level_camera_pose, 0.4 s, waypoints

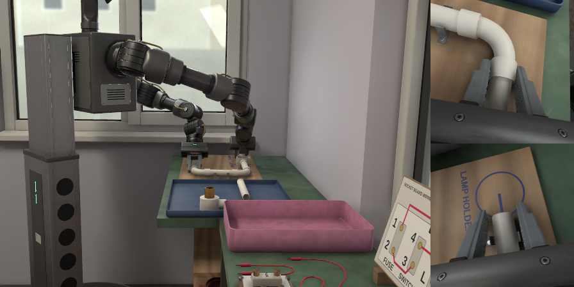R 124 405 2067, -2 70 71, 100 0 3, 35. L -76 408 1777, 3 67 -74, -100 0 -4, 29. Base. Camera 437, 0 17 99, 100 -2 0
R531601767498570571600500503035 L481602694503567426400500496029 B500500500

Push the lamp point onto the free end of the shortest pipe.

R531599767498571571600500503035 L481602694503567426400500496000
